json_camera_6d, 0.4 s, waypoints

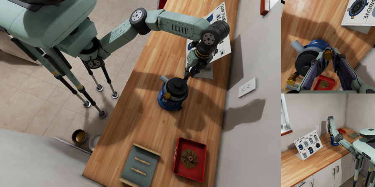R 249 -105 688, -2 40 91, 99 -10 7, 26. Base. Camera 798, 2 -41 -91
{"arm": {"position": [0.249, -0.105, 0.688], "rotation": [-0.123, -0.909, 0.399, 0.992, -0.104, 0.071], "gripper": 0.026}, "base": [0.000, 0.000, 0.000]}

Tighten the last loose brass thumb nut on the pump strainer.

{"arm": {"position": [0.248, -0.105, 0.687], "rotation": [0.295, -0.871, 0.392, 0.955, 0.279, -0.101], "gripper": 0.021}, "base": [0.000, 0.000, 0.000]}
